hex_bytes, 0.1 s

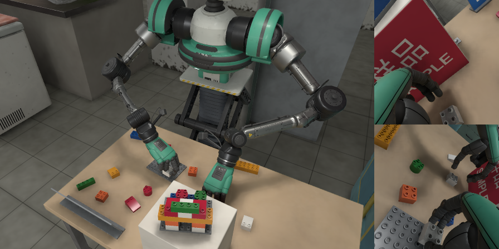R -73 763 689, 1 100 -1, 79 -1 -61, 25, tips 15 29 124, 25 68 125, 6 69 125, -10 41 57, -22 41 52. L 76 753 548, 1 100 1, 54 -1 84, 45, tips 15 -17 124, 24 -76 125, 6 -77 125, -10 -40 66, -22 -39 60. Base. Camera 812, 0 63 78, 100 0 0

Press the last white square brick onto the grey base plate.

800800800800800800E3D80080080080080080080080080080080080080080080080080080080080080087E800800800800800800800800800800800800800800800800800800
